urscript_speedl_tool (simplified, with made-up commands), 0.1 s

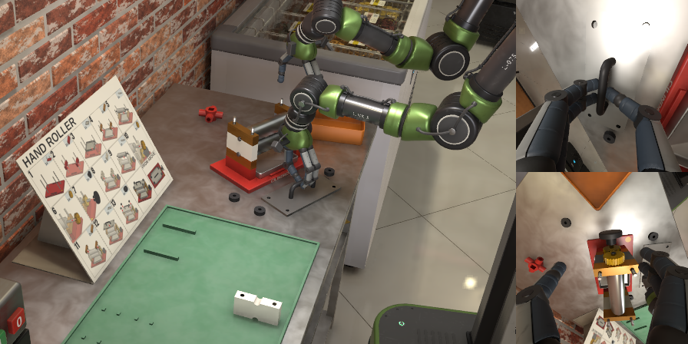R 164 829 1726, 0 100 1, 67 1 -75, 106, tips 0 -62 145, 12 61 146, -12 61 147. L 184 977 1496, 25 93 -26, -64 36 67, 6, tips 0 12 145, 12 -11 146, -12 -11 146. Base. Camera 1859, 4 54 84, 100 -7 0

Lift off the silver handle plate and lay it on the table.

right: speedl(in_tool([-0.091, 0.047, -0.019, 0.00, 0.00, 0.00]), a=5)
right: rq_move(41)
right: set_thumb([0.000, 0.000, 0.000])
right: set_index([0.000, 0.000, 0.000])
right: set_middle([0.000, 0.000, 0.000])
left: speedl(in_tool([0.000, 0.000, 0.000, 0.00, 0.00, 0.00]), a=5)
left: rq_move(246)
left: set_thumb([0.000, 0.051, 0.010])
left: set_index([0.000, -0.050, 0.010])
left: set_middle([0.000, -0.040, 0.010])
set_base([0.000, 0.000, 0.00])
